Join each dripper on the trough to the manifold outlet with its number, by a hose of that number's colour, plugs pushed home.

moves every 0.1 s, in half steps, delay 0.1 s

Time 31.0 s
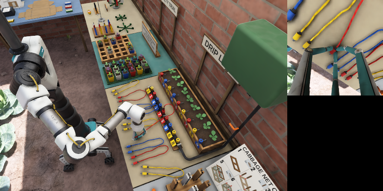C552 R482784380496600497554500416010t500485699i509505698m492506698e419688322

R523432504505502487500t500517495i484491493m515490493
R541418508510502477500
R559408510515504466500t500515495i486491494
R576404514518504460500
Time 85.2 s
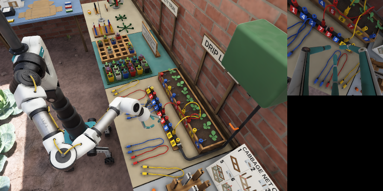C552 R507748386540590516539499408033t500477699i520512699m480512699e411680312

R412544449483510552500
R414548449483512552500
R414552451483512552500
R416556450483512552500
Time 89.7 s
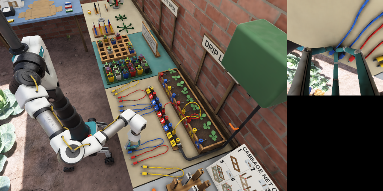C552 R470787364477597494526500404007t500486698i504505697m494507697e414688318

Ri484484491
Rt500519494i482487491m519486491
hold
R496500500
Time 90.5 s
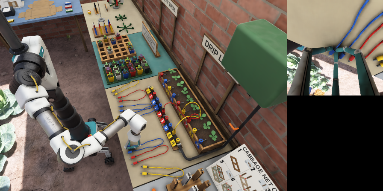C552 R470785364477597494526500404007t500485698i504505697m495507697e414688318

R524442516506496481500
R538444522509494471500
R551450529512492461500
R560454534515490454500
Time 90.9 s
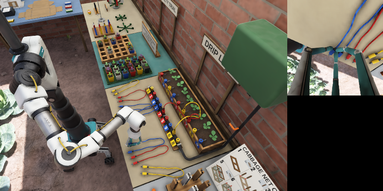C552 R476777366490599497529500404008t500485698i505505697m495507697e412684314

R562458538515488450500
R564458538517488448500
R566460537517488448500
R566460537517490448500
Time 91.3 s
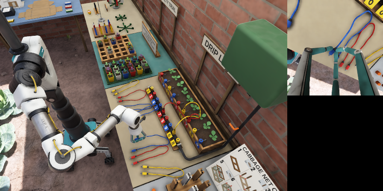C552 R488771373516599506535500406008t500485698i505505697m495507697e407682310

R566462537517490448500e472492479
R568462537517490448500
R568464535517488448500
R568466537517488448500
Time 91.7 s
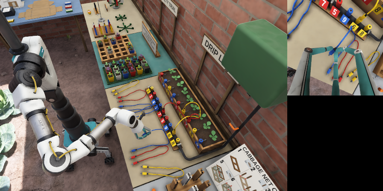C552 R500765379541590516540498408008t500485698i505505697m495507697e403682308

R566466537517488448500
R568466537517488448500t500515495i487490494m511490495
R568466537517488448500
R568468537517488446500t500517494i485489492m514488493
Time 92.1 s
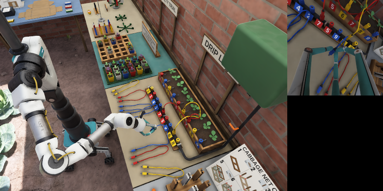C552 R513759385562574526544495411008t500485698i505506697m495507697e400686308

R568472539517488446500t500519493i483487491m516487491
R568478539515488446500t500517494i485489492m514488493
R569488543515488448500t500519493i483487491m516487491
R569496543515490448500t500520493i482487490m517486491
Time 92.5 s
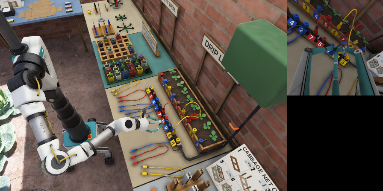C552 R525754392577552536548490413007t500485698i504506697m495507697e397698313

R564508540515490452500
R556520534514492456500
R540538522511494467500
R526550515506496477500t500518494i485488492m515488492
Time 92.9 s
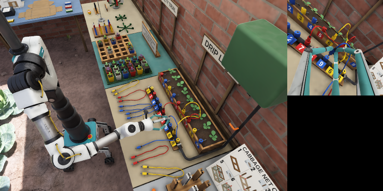C552 R535755398585530544550485415007t500485698i504505697m495507697e392720329

R519552504t500514496i490491495m510491495
R516546498501500494500
R516532494
R514520495
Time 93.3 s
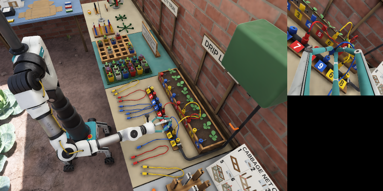C552 R538762398586525545550484415007t500485699i505506697m495507697e391728339

hold
hold
hold
hold
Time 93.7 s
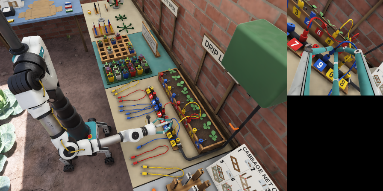C552 R539764398586525545549484415007t500485699i505506697m495507697e391729341

R498500500t500517494i487489493m513489493
R498504500502502500500t500518493i484488492m515487492
R498510498t500519493m516487492
R498516500
R498520498i484487492
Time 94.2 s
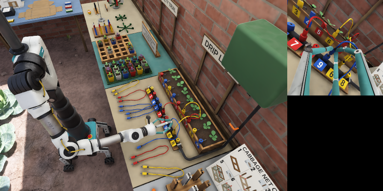C552 R539765397586524545549485414007t500486698i504506697m495507697e391730342

R498524498
R498528496t500520492i482486490m517486491
R497534494500500500500t500523491i478484488m519484489
R497540492t500525490i475482486m522482488
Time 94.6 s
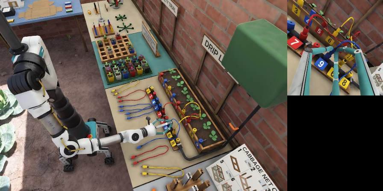C552 R540767397586523545549485414007t500486698i505506697m496507697e391731345

R497540492t500526489i473481484m523481486
R497542490m522481487
R497542486t500526490i473482485m523481486
hold
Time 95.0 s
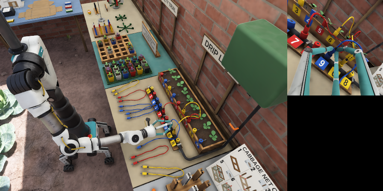C552 R540768397586521546549485414007t500486698i507506697m498507696e391732347

R496540484
hold
hold
hold
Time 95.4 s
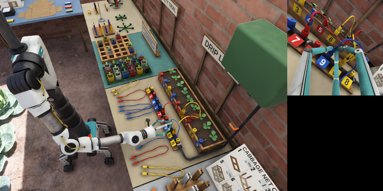C552 R539770397586521546549485414008t500485698i508505697m500506696e391732348

R499522490
R497512494t500520492i477487489m515486490
R498504498t500507498i492495497m505495497
R498496502t500499500i501500500m500501500
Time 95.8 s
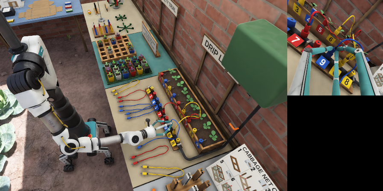C552 R539770397586522546549485414009t500484699i509505698m499506696e391732347

R498496502i501501500m499501500
Rt500500499i501501500m498501500
Rt500500499i501501500m497501500
Rt500496500i506504500m492503501
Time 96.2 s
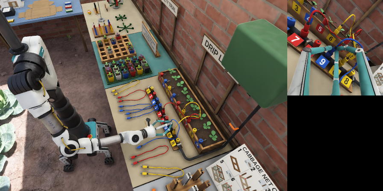C552 R540770397586524545549485414014t500481698i511506698m498508696e391731345

Rt500493501i508505501m486505502
Rt500493501m487503502
Rt500498501i504502501m491502502
Rt500502500m495500501
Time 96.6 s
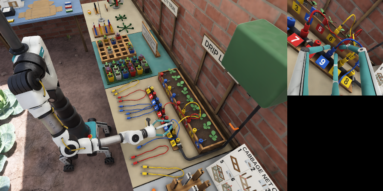C552 R540770397586524545549485414033t500474700i519511699m483512699e391731345

R496496502t500503500
R488494497
R479490492
R462482482498500504500
R449474475497502508500
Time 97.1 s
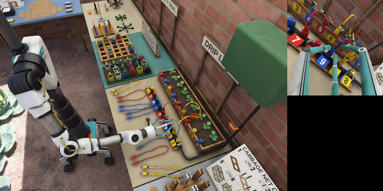C552 R538769396586524545549485414033t500477699i520511699m480511699e388731343

R443460474492502519500
R441452476489504529500e510388360
R445444476486506538500e538346347
R443452474484508544500e558320357
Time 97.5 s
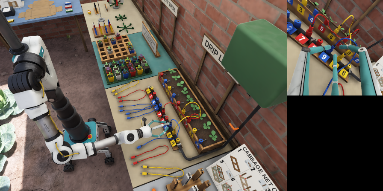C552 R530764392584534542549486414033t500477699i520511699m480511699e388718325

R440462466483508548500e562316383
R438472460481508550500e557326410
R437478456481508552500e546350435
R437480456481508552500e535374454
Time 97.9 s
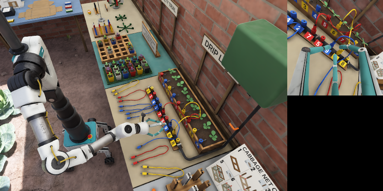C552 R522759387575556535548490413033t500477699i520511699m480511699e397692309

R437480458481508552500
R438480460481508552500
R440482462481508552500
R442486466481508552500
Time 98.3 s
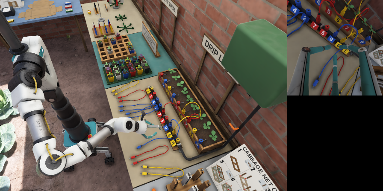C552 R512758379559577525546494411033t500477699i520511699m480511699e401679305

R444494468481508552500
R446502467481508552500
R449514469481508552500
R453524469481508552500
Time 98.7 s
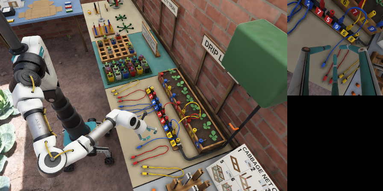C552 R502759372537592514543497410033t500477699i520511699m480511699e405675307

R453530469481508552500
R455534470481508550500
R457538472483508546500
R463544476484506540500
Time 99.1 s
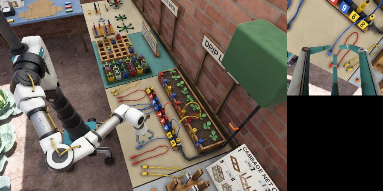C552 R494764366511599504539499408033t500477699i520511699m480511699e412677312

R472552481489504529500
R481556488492502519500e523516524
R487550493495502511500e514516517
R492538499
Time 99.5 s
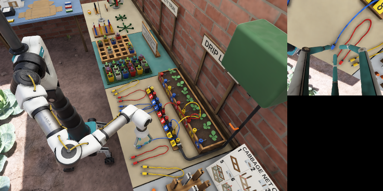C552 R489773363495600498537500407033t500477699i520511699m480511699e416680316

R496522500
hold
hold
hold
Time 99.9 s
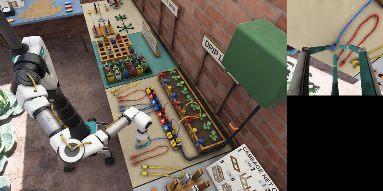C552 R488777363494600497537500407033t500477699i520511699m480511699e417681317

hold
R498504502
R498512500
R496524500502500498500
R496532500
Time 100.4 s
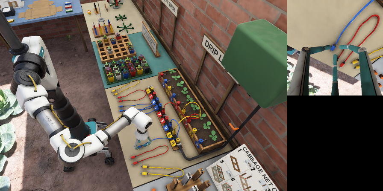C552 R488778363494600497537500407033t500477699i520511699m480511699e417682317

R496536500
R496534500
R496526500
R496518500
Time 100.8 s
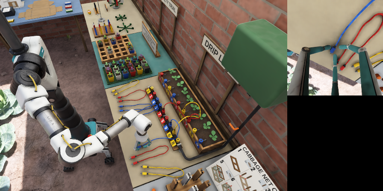C552 R488784363495600498537500407033t500477699i520511699m480511699e416684318

R496510500
hold
hold
hold
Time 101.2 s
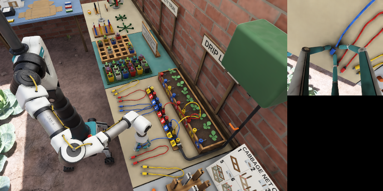C552 R488786362495600498537500407033t500477699i520511699m480511699e416685318

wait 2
Rt500503500i498499500m502499500
Rt500505500i496498500m503498500
Rt500505500m503498500
Rt500505500i496498500m503498500
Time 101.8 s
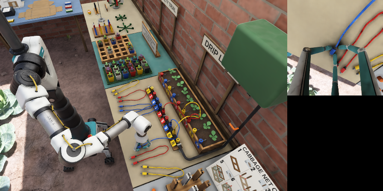C552 R488786362495600498537500407025t500482699i517509699m483510699e416685318

Rt500505500i496498500m503498500
Rt500505500i496498500m503498500
Rt500500499i496498500m499500500
Rt500499500i501500500
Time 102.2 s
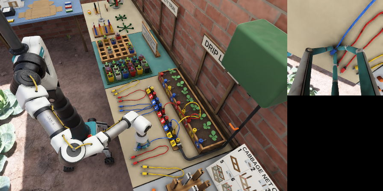C552 R488786363495600498537500407019t500485700i513508699m484509699e416685318

Rt500506498i497497498m506497498
Rt500510497i491495496m511494496
Rt500513496i487492495m514492495
Rm510491497
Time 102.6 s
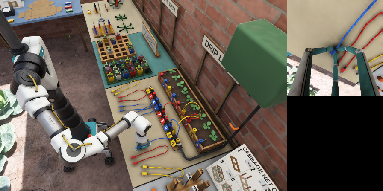C552 R488786362495600498537500407012t500487699i509507698m490508697e416685318

Rm509492497
R498496502t500508498i495495498m504495498
hold
Rm505495498
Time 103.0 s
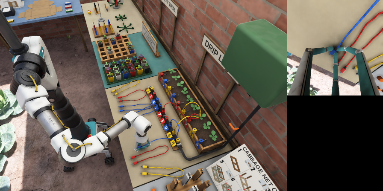C552 R488786362495600498537500407012t500487699i509507698m490509698e416685318

hold
Rt500510497i492494497m507493497
R498490500t500514495i487490494m512490495
R500480500t500515495i486490494m513489495
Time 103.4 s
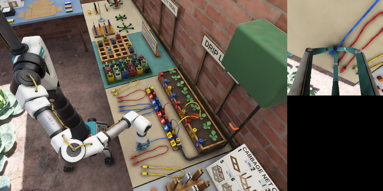C552 R488785363495600498537500407011t500487699i508507698m490508698e416685318

R506460499500500498500
R514440501501500492500i487490494m513490494
R534422498504500483500
R554412496507500473500
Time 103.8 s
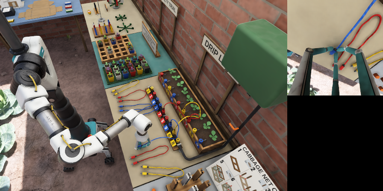C552 R490778362498600499537500407010t500487699i507507698m492508697e415682316

R576404494510500463500
R590400493510500457500e481462472
R598398494511500453500
R600398494511500451500
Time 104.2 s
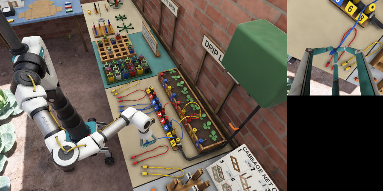C552 R504764362518598504537497407010t500487699i508507698m492508697e413677312

R602400493513498450500
R602400493513498450500
R604404493513498448500
R606410493511500449500
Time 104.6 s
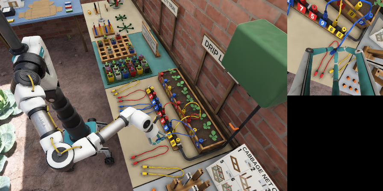C552 R522749361543590511536494407010t500487699i507507698m492508697e411674310

R612422492511500449500
R620438494513500448500
R628458493513500448500e521530524
R634476492513500448500t500517494i484488493m514488494
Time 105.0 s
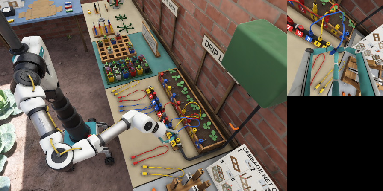C552 R542738360564575516534491406010t500487699i508507698m493508697e411677311

R636484494511500449500t500519493i482487491m516486492
R636494496511500451500t500521492i479486490m519485491
R629510501511500451500i480486490
R619528506511500453500
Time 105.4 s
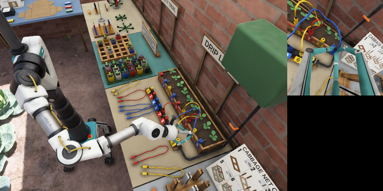C552 R565735360581555521532489406009t500487699i507507698m494508697e418685320

R600548510510500459500
R578560512507500467500
R551566511506502477500
R531560509502502484500
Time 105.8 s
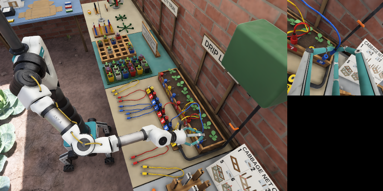C552 R580742361590538523530487405008t500487699i507506698m495508697e424698335

R515546507t500515495i487490494m509489495
R506532503
R500516504
hold
